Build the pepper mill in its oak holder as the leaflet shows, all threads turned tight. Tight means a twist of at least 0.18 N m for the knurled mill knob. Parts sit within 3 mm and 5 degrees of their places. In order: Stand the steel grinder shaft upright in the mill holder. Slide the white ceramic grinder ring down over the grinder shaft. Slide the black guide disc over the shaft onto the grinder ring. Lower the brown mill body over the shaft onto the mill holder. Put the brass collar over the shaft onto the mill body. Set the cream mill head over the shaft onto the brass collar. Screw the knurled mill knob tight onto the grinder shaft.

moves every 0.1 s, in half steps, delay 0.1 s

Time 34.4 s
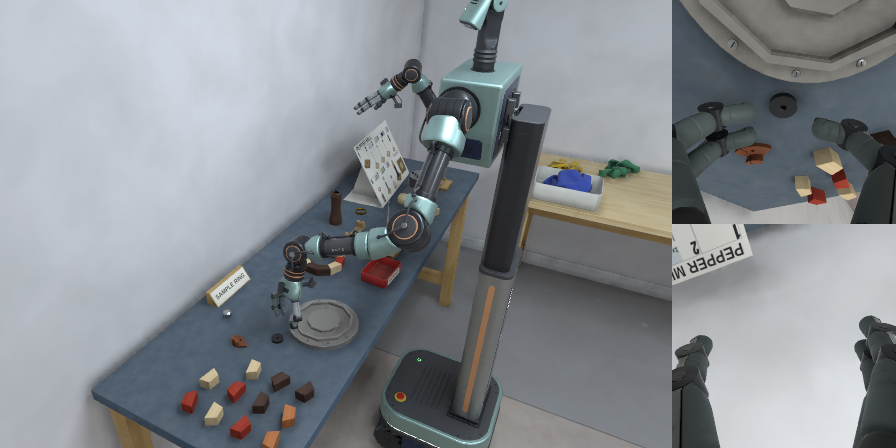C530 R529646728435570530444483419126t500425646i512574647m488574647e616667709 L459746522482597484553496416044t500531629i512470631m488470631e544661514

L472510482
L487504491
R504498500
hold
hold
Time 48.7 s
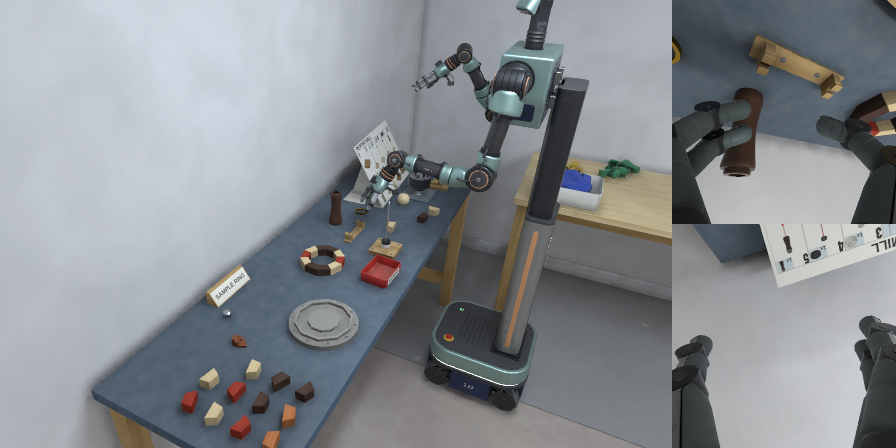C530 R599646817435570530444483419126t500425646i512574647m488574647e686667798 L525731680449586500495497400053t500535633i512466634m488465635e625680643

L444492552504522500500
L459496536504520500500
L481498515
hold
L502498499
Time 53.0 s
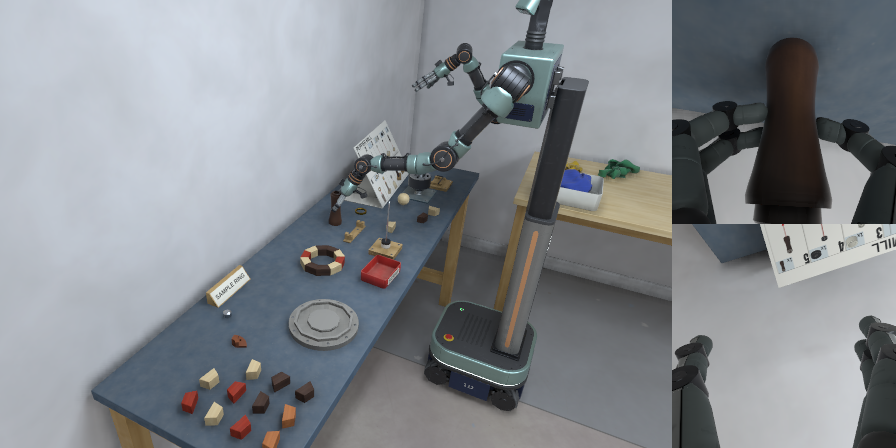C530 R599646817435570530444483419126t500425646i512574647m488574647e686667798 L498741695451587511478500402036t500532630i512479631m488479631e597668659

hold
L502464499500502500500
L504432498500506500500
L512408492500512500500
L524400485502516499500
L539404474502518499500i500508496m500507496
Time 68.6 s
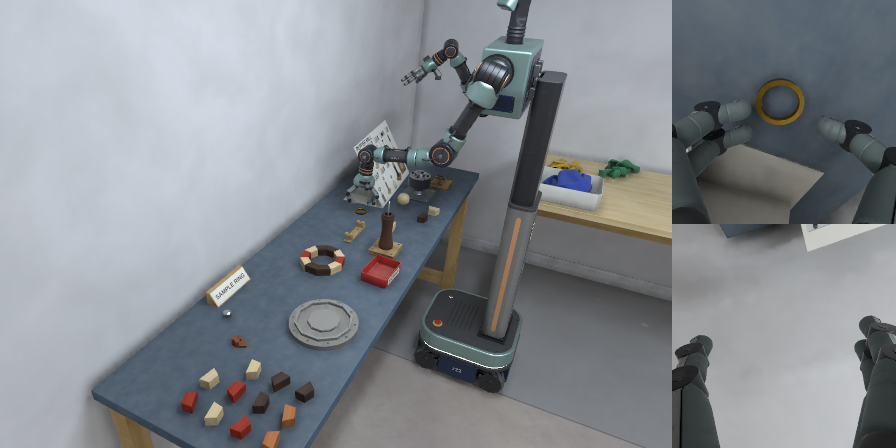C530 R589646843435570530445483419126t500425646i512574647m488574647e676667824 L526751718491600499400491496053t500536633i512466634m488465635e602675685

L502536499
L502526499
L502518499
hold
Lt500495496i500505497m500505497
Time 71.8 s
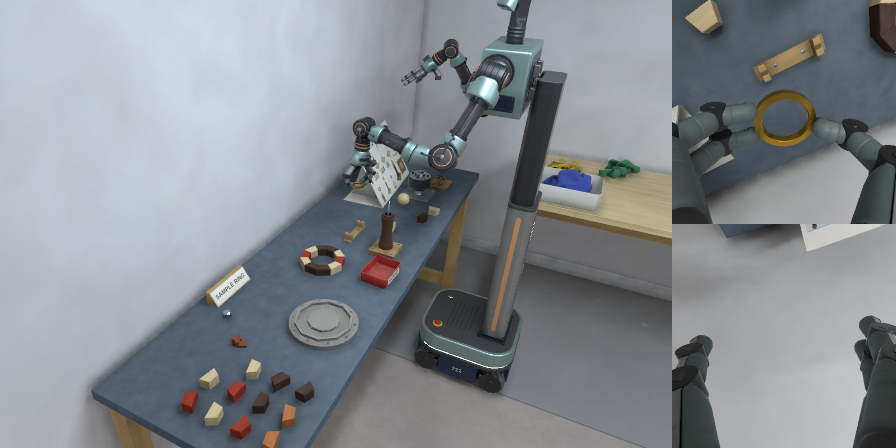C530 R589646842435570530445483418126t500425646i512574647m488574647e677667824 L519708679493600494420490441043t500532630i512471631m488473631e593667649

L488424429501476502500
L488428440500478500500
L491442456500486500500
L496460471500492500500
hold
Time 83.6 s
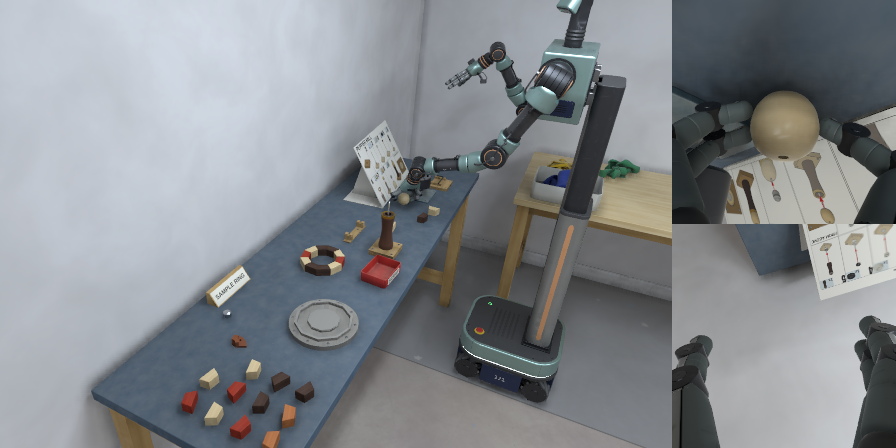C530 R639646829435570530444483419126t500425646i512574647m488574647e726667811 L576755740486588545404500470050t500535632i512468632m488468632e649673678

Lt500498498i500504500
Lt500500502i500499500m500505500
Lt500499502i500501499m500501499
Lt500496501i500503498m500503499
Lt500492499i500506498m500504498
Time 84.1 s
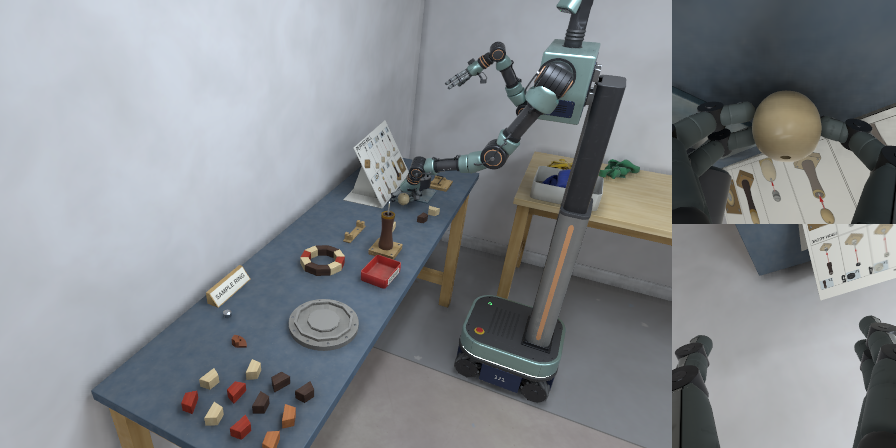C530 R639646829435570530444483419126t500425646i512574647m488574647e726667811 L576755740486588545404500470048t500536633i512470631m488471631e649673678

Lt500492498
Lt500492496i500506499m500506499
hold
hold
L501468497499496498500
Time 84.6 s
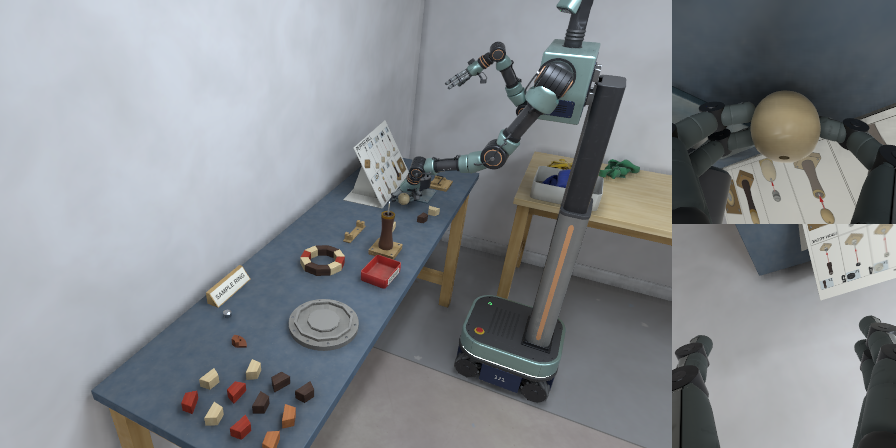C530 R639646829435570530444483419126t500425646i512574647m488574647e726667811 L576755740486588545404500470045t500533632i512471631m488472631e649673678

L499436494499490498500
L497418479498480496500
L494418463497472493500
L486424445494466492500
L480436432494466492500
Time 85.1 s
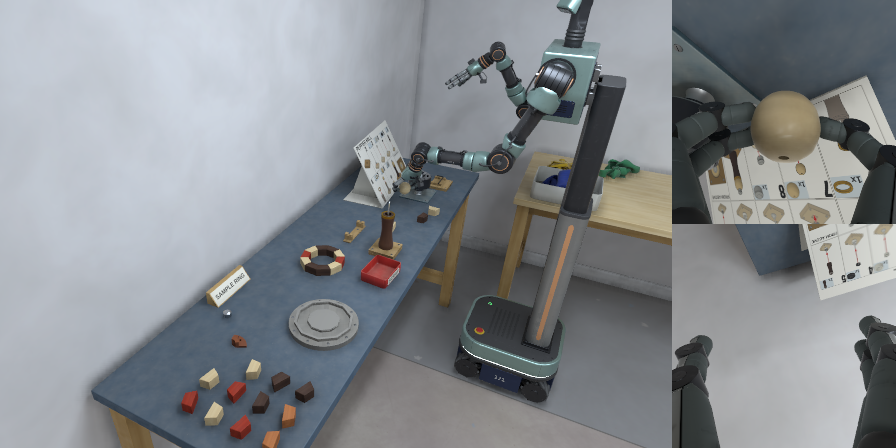C530 R639646829435570530444483419126t500425646i512574647m488574647e726667811 L574738734482590540411502454045t500533631i512471631m488472631e655676674

L476446419495466494500
L476454412498466495500
L474458409498466495500
L474460409496464495500
L475462410497464497500
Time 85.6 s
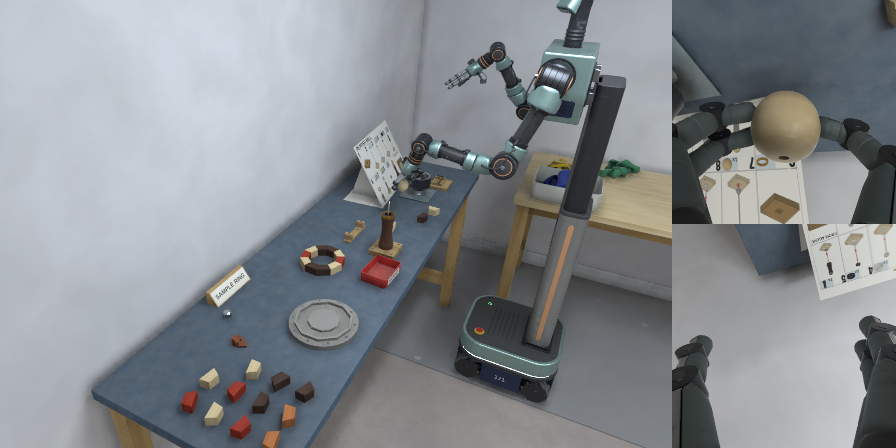C530 R639646829435570530444483419126t500425646i512574647m488574647e726667811 L567724711476593529431505428045t500533631i512471631m488472631e653677660

L476462412497464497500
L476462414497464497500
L477462420497464499500
L478460422496464502500
L480458426496466502500
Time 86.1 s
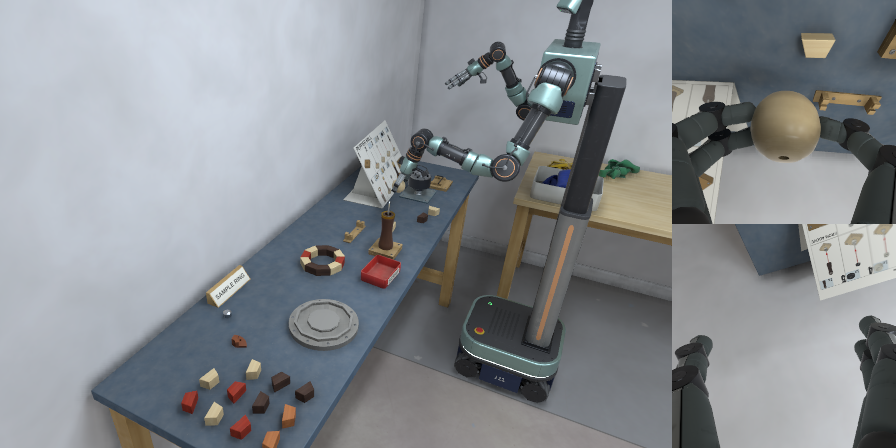C530 R639646829435570530444483419126t500425646i512574647m488574647e726667811 L559714688469594517459503409045t500533631i512471631m488472631e648672643

L480458421496464502500
L479456420497464503500
L480458417499464503500
L478458413497466503500
L476458408498464505500
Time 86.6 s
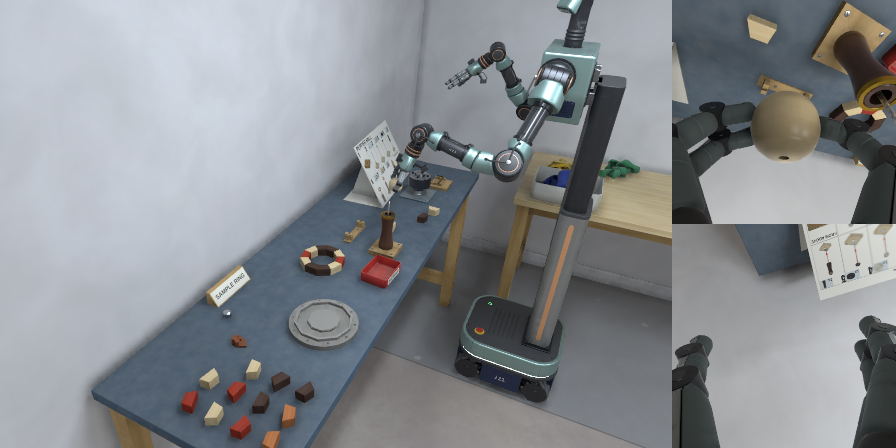C530 R639646829435570530444483419126t500425646i512574647m488574647e726667811 L553703666464593503492500400045t500533631i512471631m488472631e643664627

L479462411499466507500
L481468414497466508500
L482474422497468508500
L487480442499474507500
L492486464498480505500
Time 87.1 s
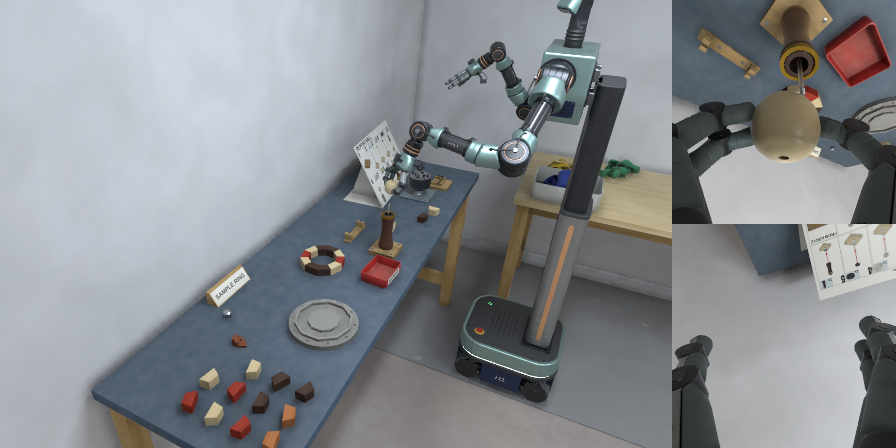C530 R639646829435570530444483419126t500425646i512574647m488574647e726667811 L546695643459591489523499403045t500533631i512471631m488472631e640650612

L498492486499490503500
L501496497
hold
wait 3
L504496500
L505496502
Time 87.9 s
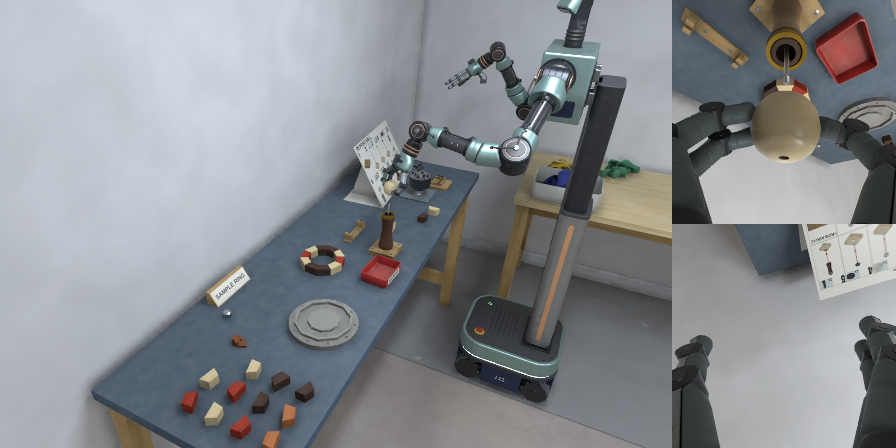C530 R639646829435570530444483419126t500425646i512574647m488574647e726667811 L545694640458590486529499404045t500533631i512471631m488472631e640648610

hold
hold
hold
L502512499503498503500
L499526498508500503500
L501526497506500504500
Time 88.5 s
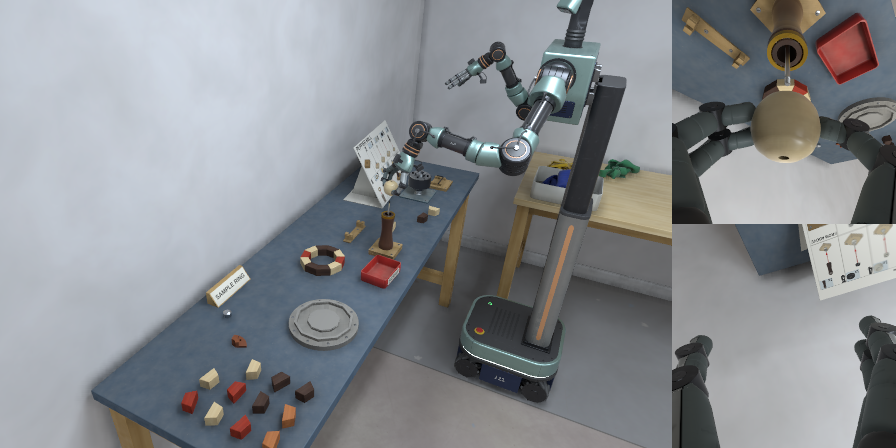C530 R639646829435570530444483419126t500425646i512574647m488574647e726667810 L545695640458590487530500405045t500533631i512471631m488472631e640648610

L501518497
L503516501
L503516501
L503526501
L504536500
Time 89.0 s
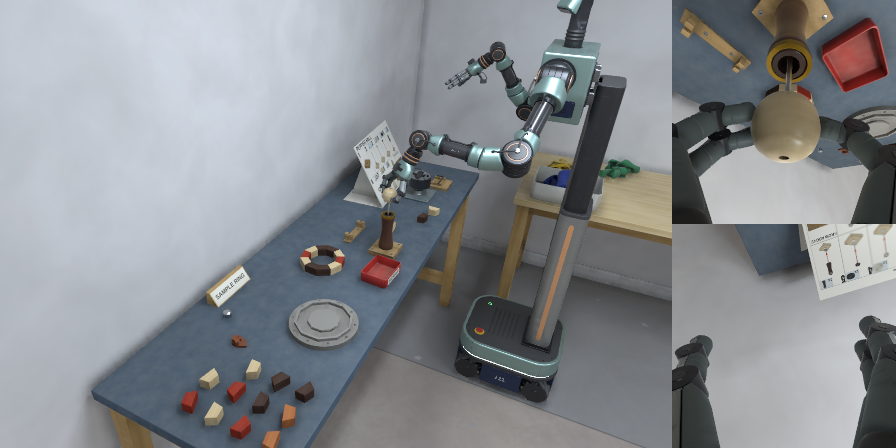C530 R639646829435570530444483419126t500425646i512574647m488574647e726667810 L545702640456589490530503405045t500533631i512471631m488472631e642651611

L504542500
L503544501
L503534501
L503522501
L504516500
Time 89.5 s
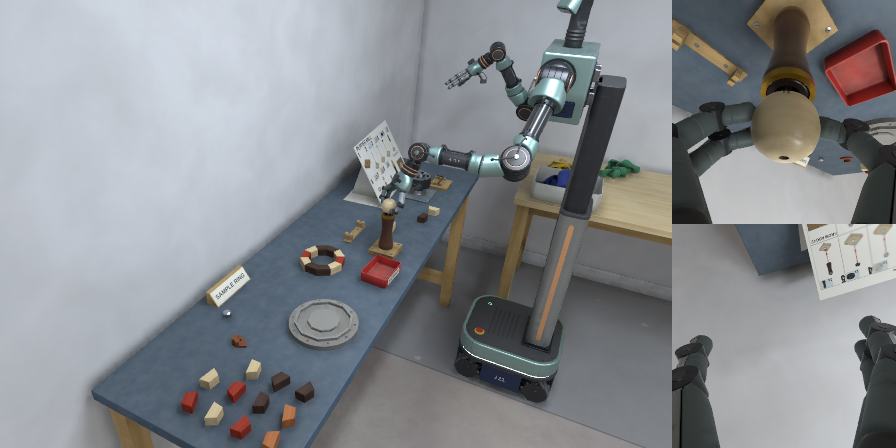C530 R639646829435570530444483419126t500425646i512574647m488574647e726667811 L545713640457589490530503405045t500533631i512471631m488472631e644656616

L503514501
L503508501
hold
hold
Lt500494498i500505499m500504499
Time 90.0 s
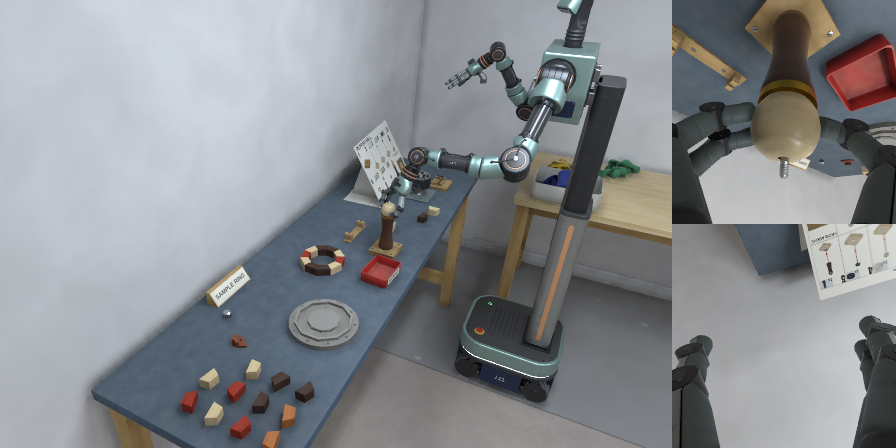C530 R639646829435570530444483419126t500425646i512574647m488574647e726667810 L545716640456589489530503405045t500534631i512471631m488472631e645658617

L502496499t500497499i500502499m500502499
Lt500500501i500499500m500499500
Lt500502503i500498500m500498500
Lt500503504i500497501m500497500
Lt500504506i500496503m500496501
Lt500505507i500493508m500493507
Lt500502503
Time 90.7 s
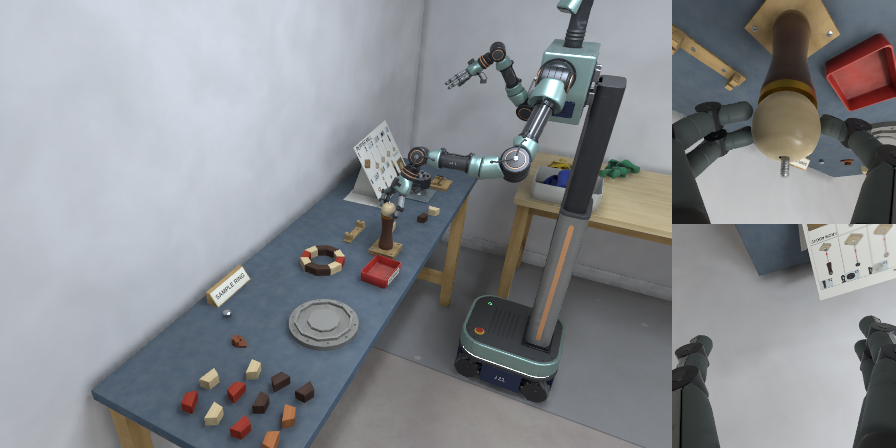C530 R639646829435570530444483419126t500425646i512574647m488574647e726667810 L545716640457589489530503405054t500538637i512467633m488468631e645658617

Lt500502501m500495506
Lt500502499
Lt500500498
Lt500498498
Lt500498499
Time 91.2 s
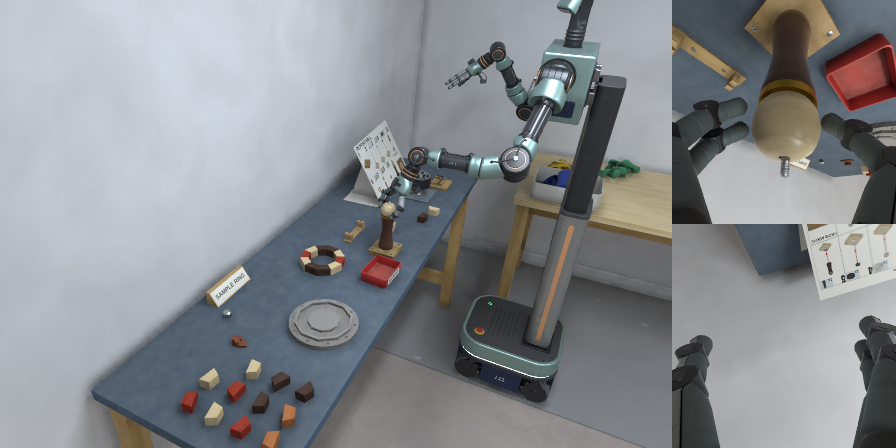C530 R639646829435570530444483419126t500425646i512574647m488574647e726667811 L545716640456589489530503405062t500541638i512462639m488462639e645658617

hold
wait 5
R505530502t500504500i500496500m500496500 L517472503
R505562502t500512500i500488500m500488500 L530446508
R506586504498502496500 L539424522503504501500
R506596504494504492500t500510499i500489499m500489499 L541416536504510500500
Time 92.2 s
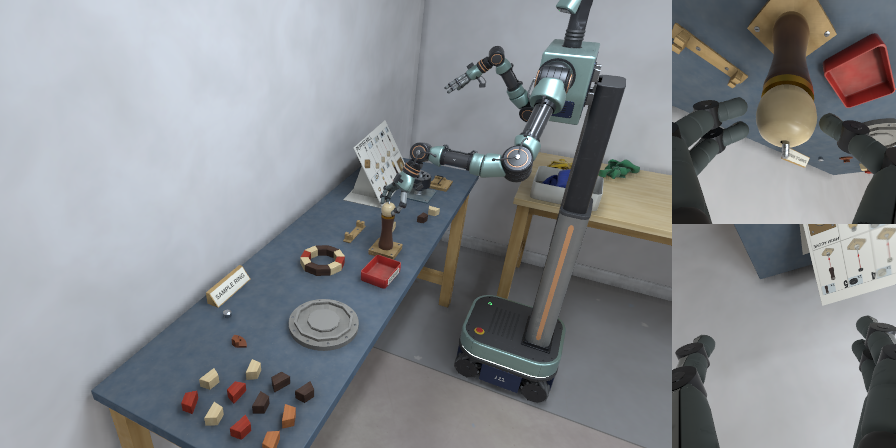C530 R639652829435570530444483419122t500430646i512569647m488569647e731669808 L548711641456589489530503405061t500539638i512462639m488462639e645655613

R504602505489506481500t500507499i500490499m500490499 L536422554505516502500
R499602507484508470500t500506500i500489500m500489500 L529430568506518504500
R494602507483506462500t500506500i500488500m500488500 L523434575506520504500
R496602506481502458500t500506500i500487497m500487497 L522434578506520504500
R500604504481498454500t500508500i500488494m500488494 L527432578507520506500
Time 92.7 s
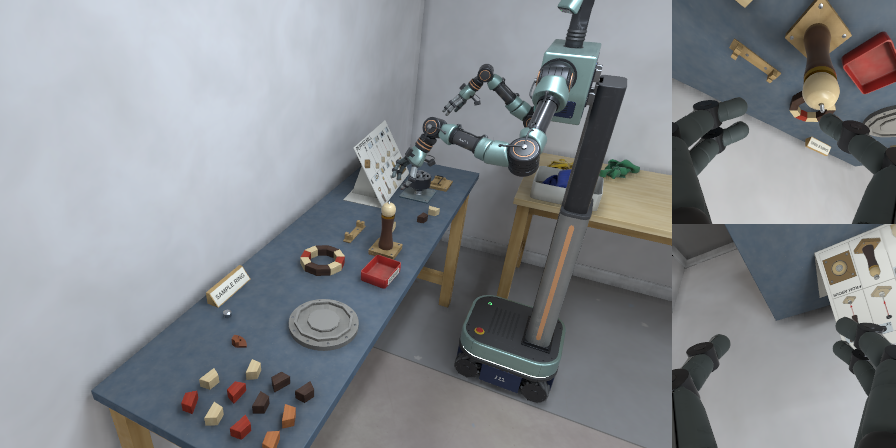C530 R639680830453585524437487423092t500443646i512551647m488551647e728676795 L556691656453588500516508402061t500539638i512462639m488462639e644646605

R502600505481492454500t500508500i500487487m500487487 L528432575507518506500
R502598504481486458500t500509500i500488487m500488487 L529432575506518508500
R502594504483484462500t500509496i500489490m500489490 L529430575506520508500
R502576504487486471500t500509492i500497495m500497495 L528430571504520509500
R501558502491488480500t500510488i500497498m500497498 L528430571505520511500
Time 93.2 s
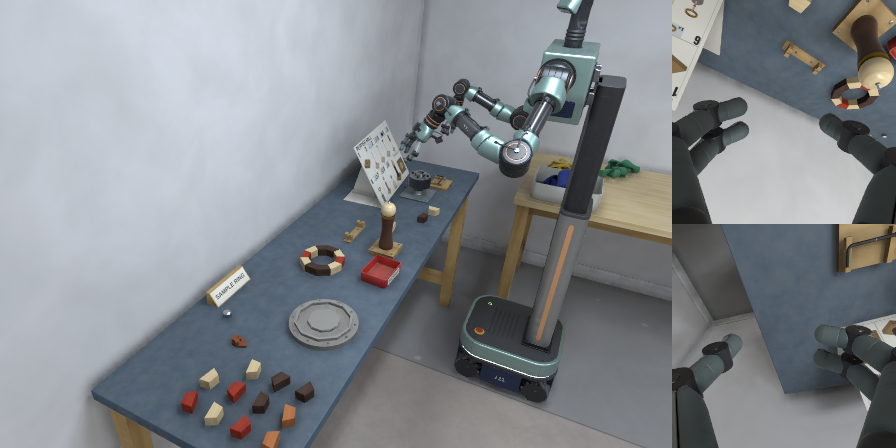C530 R639709831491599505441498419059t500455645i512531632m488531632e712673792 L563672677449585514497514401061t500539638i512462639m488462639e641651612

R503532503t500512488i500497500m500497500 L530430572506520513500
R504508500499498498500t500510491 L530430572507520515500
Rt500507497i500499500m500499500 L530432572506522517500
Rt500500503i500496499m500496499 L529438568506522517500
Rt500495502i500499500m500499500 L524448557506518517500
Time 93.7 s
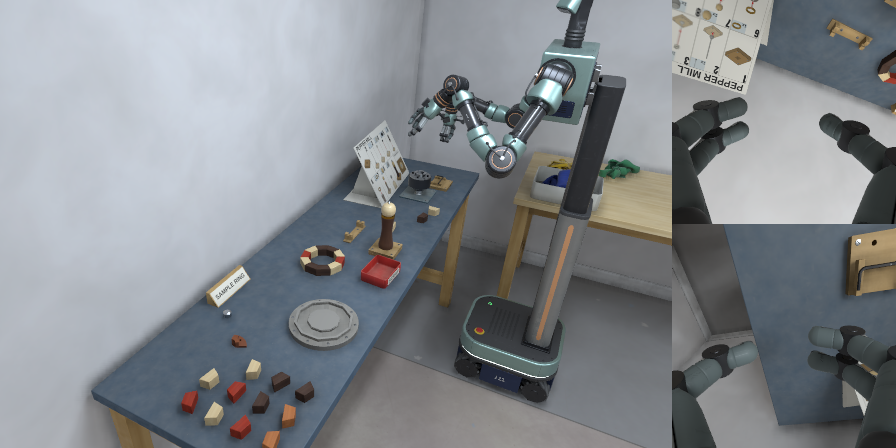C530 R639717831500600500446500416039t500471630i512527631m488527631e708672793 L570654697443577528476517404061t500539638i512462639m488462639e637662632

Rt500502498 L516464541505514515500
L510480522502508510500
hold
hold
hold
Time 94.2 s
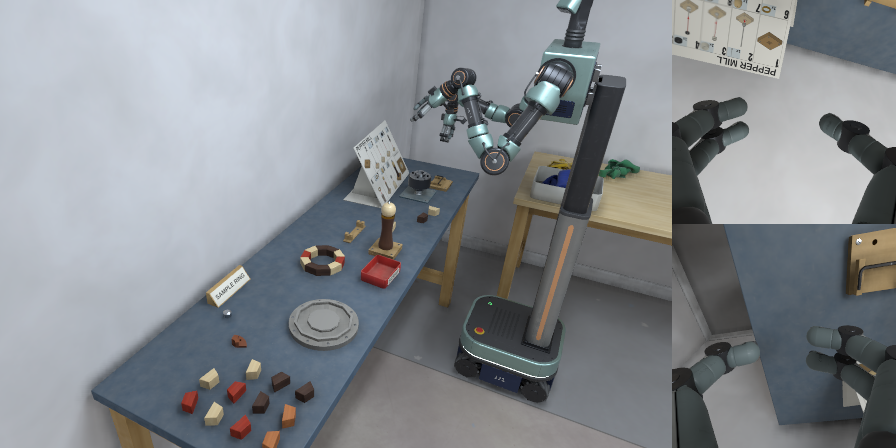C530 R639717831500600500446500416036t500472630i512526631m488526631e708672792 L574646707439570537464517408061t500539638i512462639m488462639e638668646

hold
hold
hold
L502500499
hold
hold
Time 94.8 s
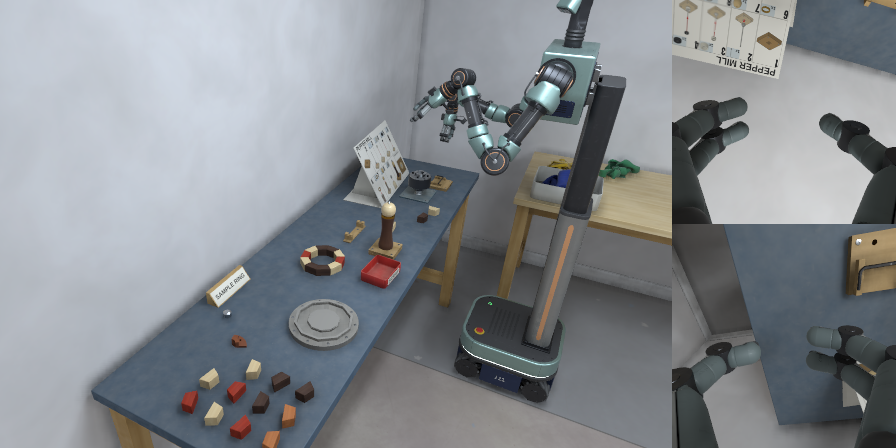C530 R639717831500600500446500416036t500473629i512526631m488526631e708672792 L573646707439570537464517408061t500539638i512462639m488462639e638668646

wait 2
B501503501
B502507501
B504512502
B505515503
B507519504
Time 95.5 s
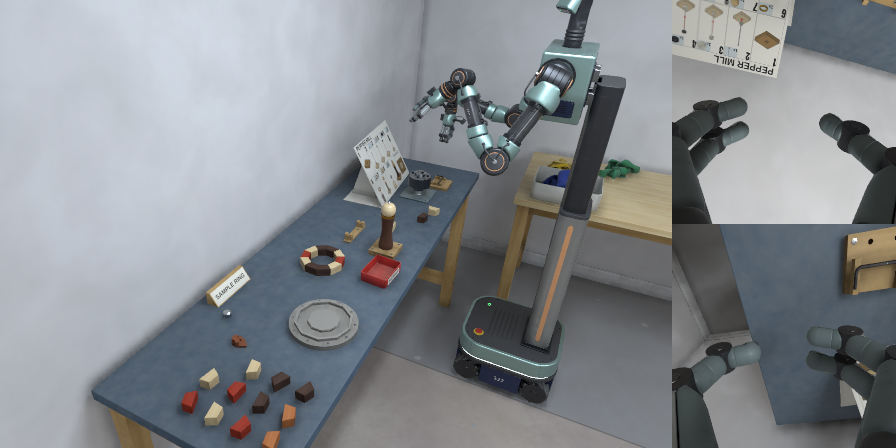C530 R638717830500600500446500416036t500473629i512526631m488526631e706672791 L572646705438570537464517408061t500539638i512462639m488462639e636668643

B508523504
B509526504
B510529505
B511532506
B512535507
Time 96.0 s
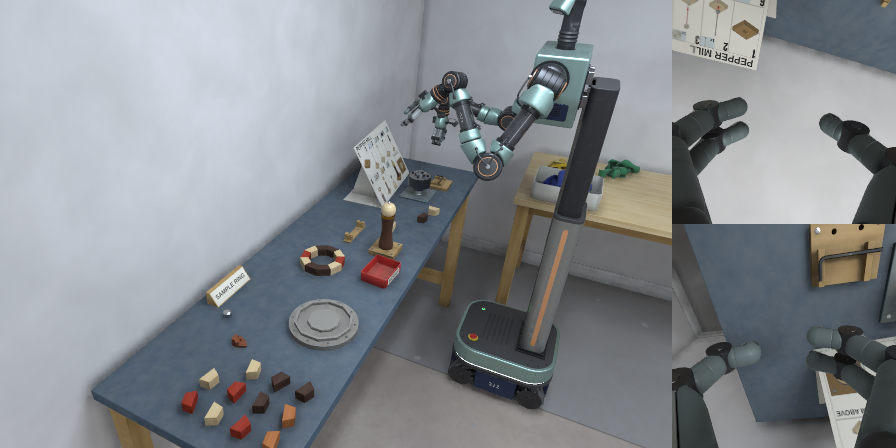C530 R625717819500600500447500415036t500473629i512526631m488526631e694672781 L562646693438570536466517408061t500539638i512462639m488462639e627668633

B513540507
B515543508
B515545508
B516548509
B517552509
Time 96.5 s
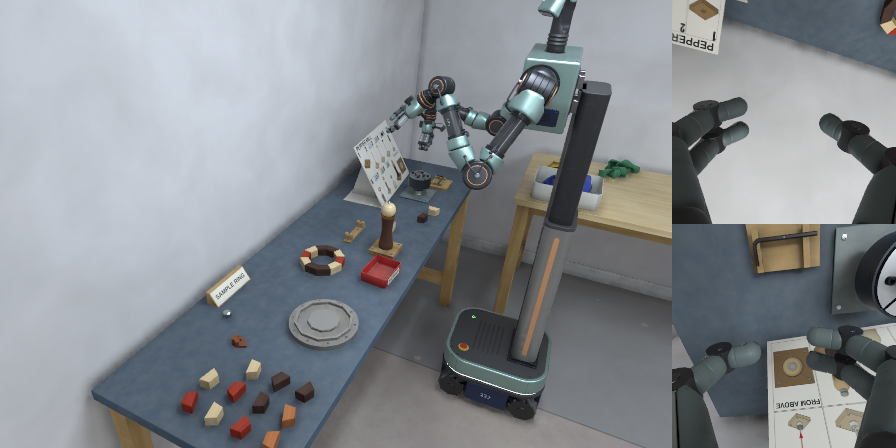C530 R605717800500600500450500414036t500473629i512526631m488526631e676672764 L545646672437570534469517407061t500539638i512462639m488462639e613668614

B518554510
B519555510
B520558511
B520560511
B521563511
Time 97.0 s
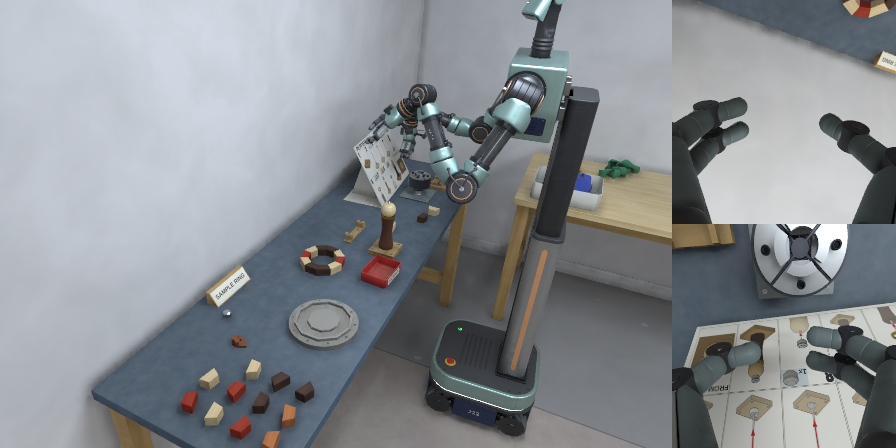C530 R579717774500600500453500412036t500473629i512526631m488526631e651672741 L524646644436570532472517406061t500539638i512462639m488462639e594668588

B521564511
B522567512
B522567513
B523568513
B523569512
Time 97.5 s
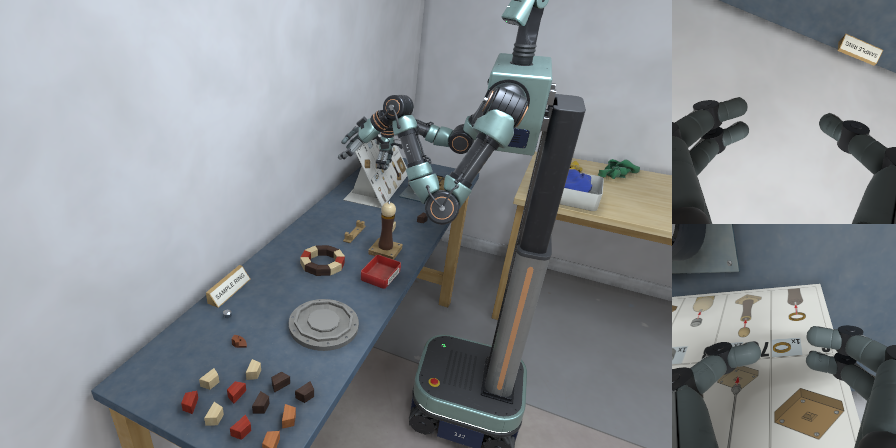C530 R550717741500600500457500410036t500473629i512526631m488526631e623672711 L500646609434570529476517404061t500539638i512462639m488462639e572668556

B524570512
B524572513
B524572514
B524572513
B524573513
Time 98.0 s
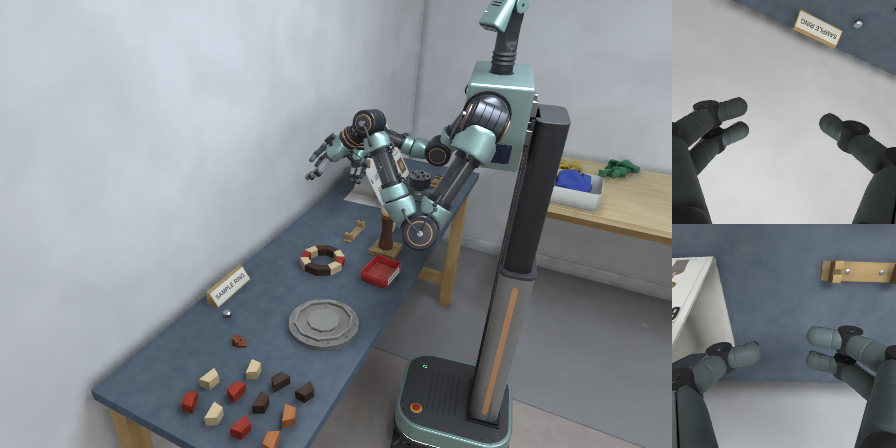C530 R519717704500600500461500408036t500473629i512526631m488526631e594672678 L476646570433570525481517403061t500539638i512462639m488462639e551668521

B523571513
B524571514
B524570513
B523570512
B523569512
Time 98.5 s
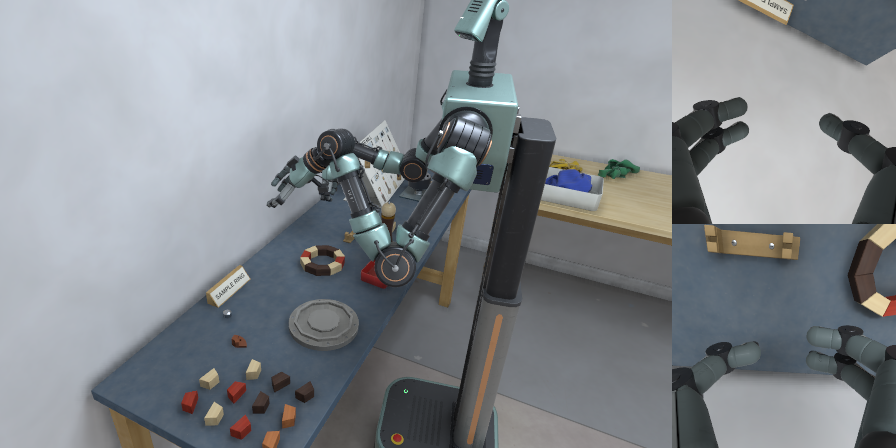C530 R490717665500600500466500406036t500473629i512526631m488526631e565672643 L454646528432570522486517402061t500539638i512462639m488462639e531668484

B523569513
B522567512
B522566512
B521563512
B521563512
